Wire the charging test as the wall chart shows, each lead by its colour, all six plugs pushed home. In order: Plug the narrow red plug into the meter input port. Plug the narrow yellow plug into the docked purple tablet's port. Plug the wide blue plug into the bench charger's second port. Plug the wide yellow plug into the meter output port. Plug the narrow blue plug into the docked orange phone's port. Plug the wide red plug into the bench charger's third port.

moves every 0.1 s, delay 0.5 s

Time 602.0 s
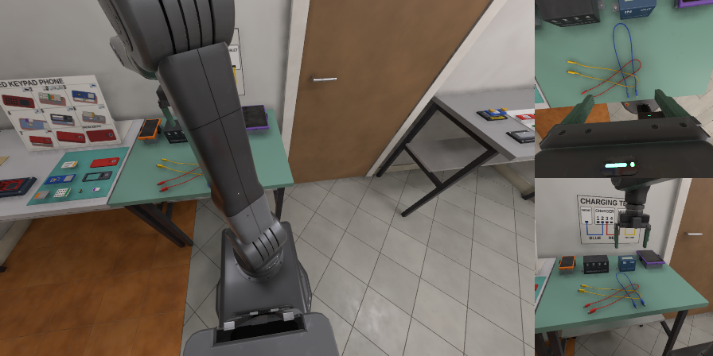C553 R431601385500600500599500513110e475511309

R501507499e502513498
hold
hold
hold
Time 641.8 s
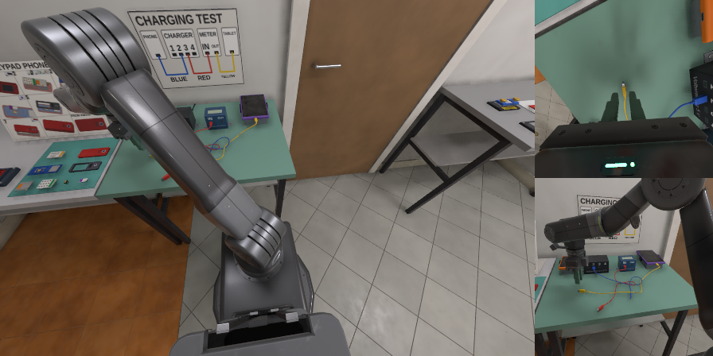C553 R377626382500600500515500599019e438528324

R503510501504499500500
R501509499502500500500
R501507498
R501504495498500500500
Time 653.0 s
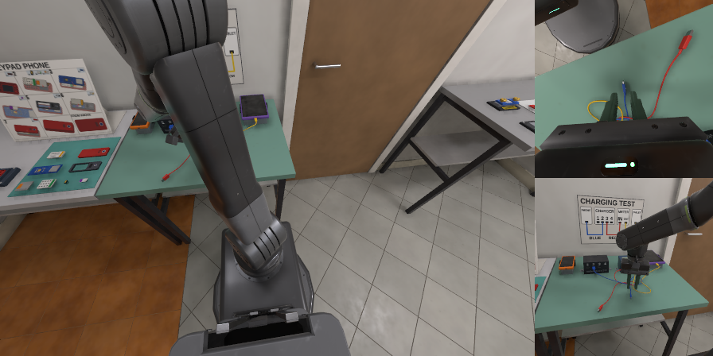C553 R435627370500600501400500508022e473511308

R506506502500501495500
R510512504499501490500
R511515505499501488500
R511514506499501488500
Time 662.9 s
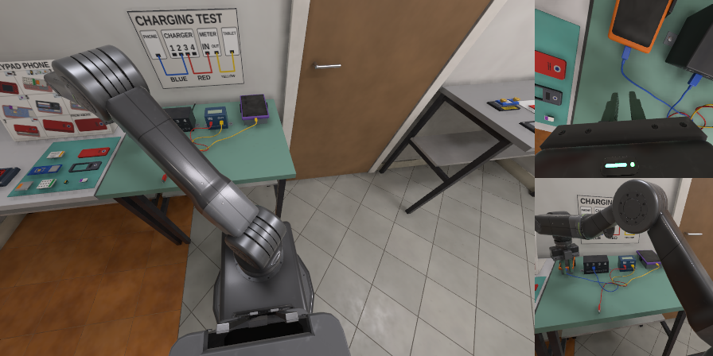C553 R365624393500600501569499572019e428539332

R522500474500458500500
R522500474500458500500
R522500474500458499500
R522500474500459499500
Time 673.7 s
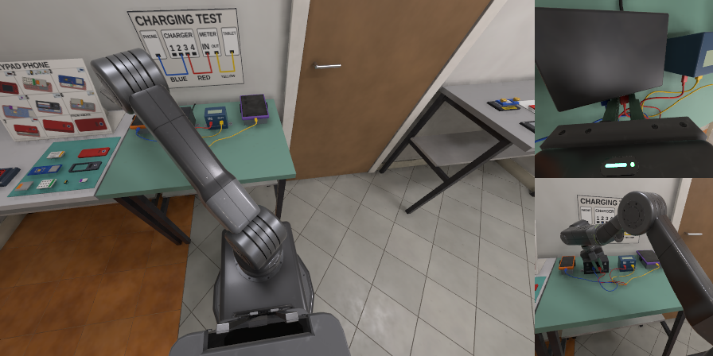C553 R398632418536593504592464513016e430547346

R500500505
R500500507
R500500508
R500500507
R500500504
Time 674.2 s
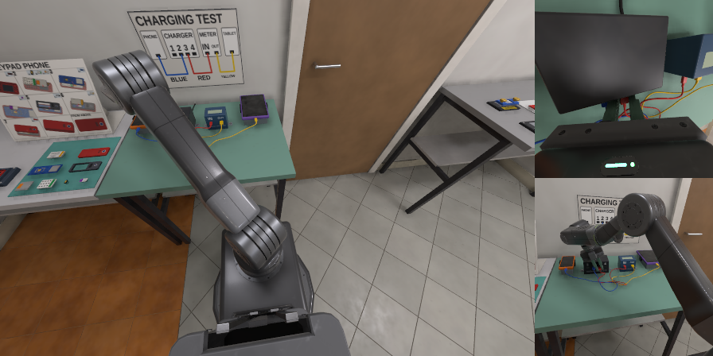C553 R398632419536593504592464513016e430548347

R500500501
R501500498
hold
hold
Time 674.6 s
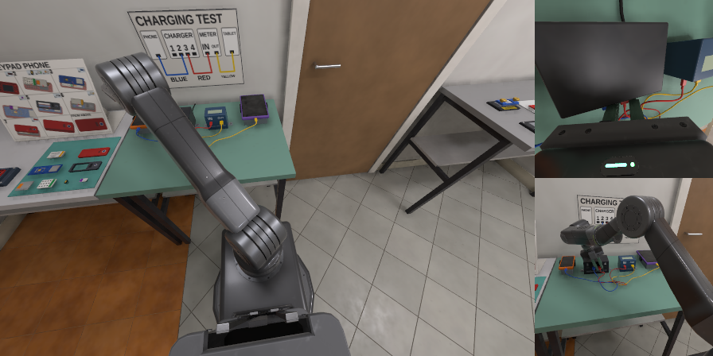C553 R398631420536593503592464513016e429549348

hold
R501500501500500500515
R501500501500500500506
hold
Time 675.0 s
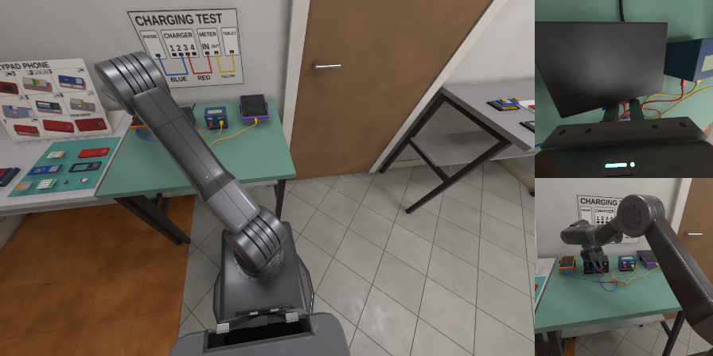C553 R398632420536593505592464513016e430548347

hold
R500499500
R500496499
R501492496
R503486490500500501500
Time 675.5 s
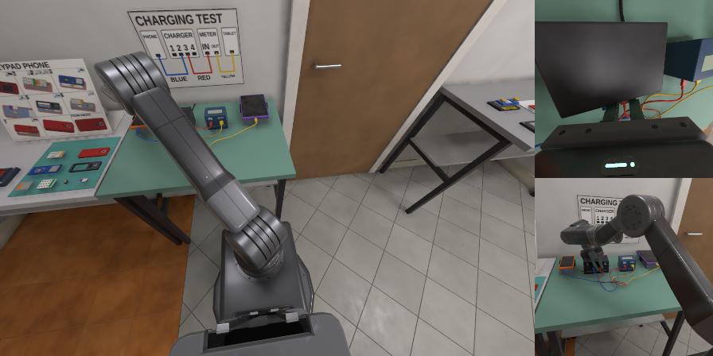C553 R398632420536593504592464513022e430548347

R506481483500500502540
R510474476500500504540
R515467471500500506540
R520461469499500509540
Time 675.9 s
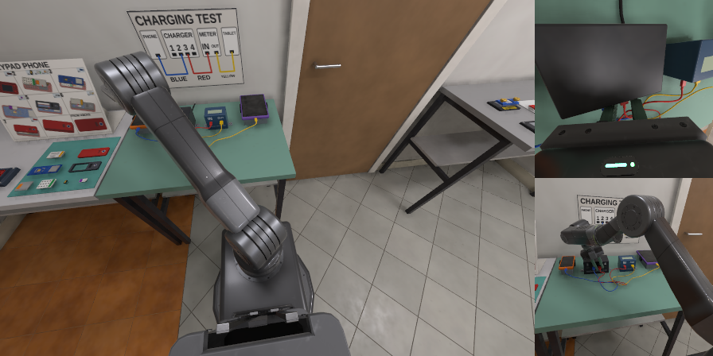C553 R398630419536593504592464513022e430548347

R524457469498500511540
R527453470497500513540
R527453471498500513540
R525457474498500512540
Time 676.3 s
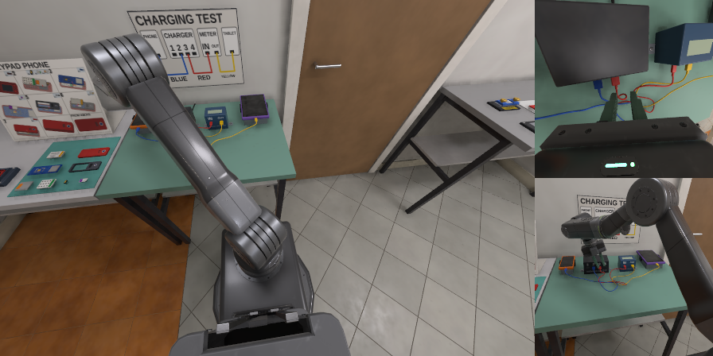C553 R403618408529596504595471513046e438535338

R521463478498500510525
R515474485498500507500
R509484490499500504500
R505492496
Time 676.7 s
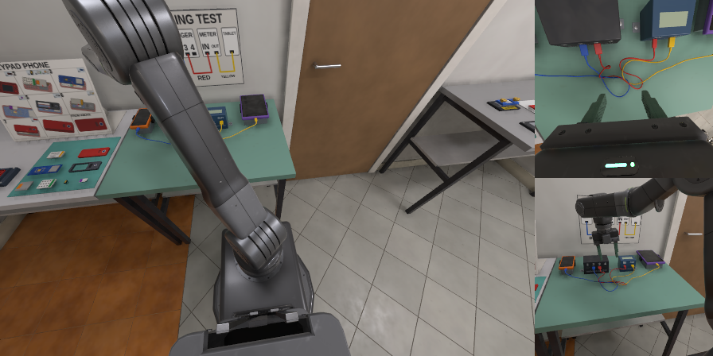C553 R413600397512599502598488514086e458518323

hold
hold
hold
hold
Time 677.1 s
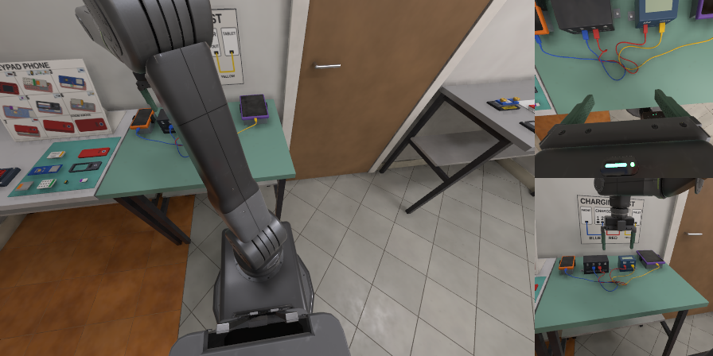C553 R419588390500600500599500514110e469513314

hold
hold
hold
hold
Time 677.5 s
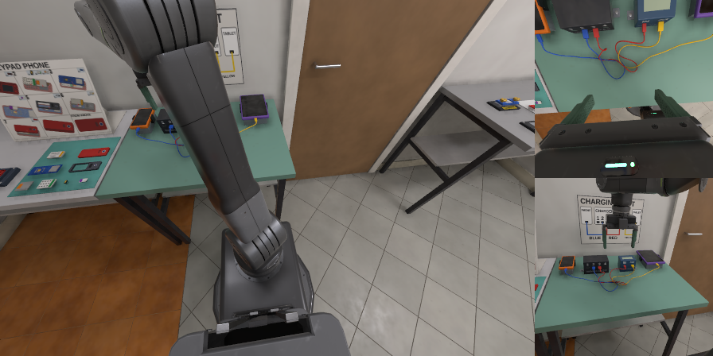C553 R420588390500600500599500514110e470512313

hold
hold
hold
hold
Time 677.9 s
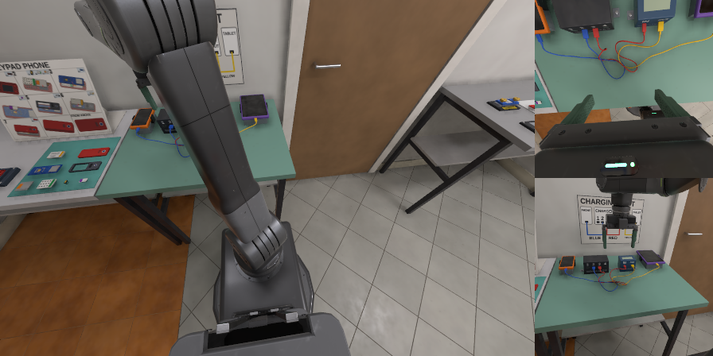C553 R420588390500600500599500514110e470512313

hold
hold
hold
hold
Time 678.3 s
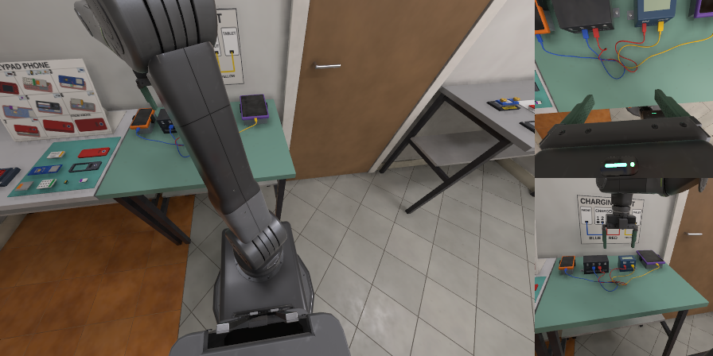C553 R420588390500600500599500514110e470512313

done
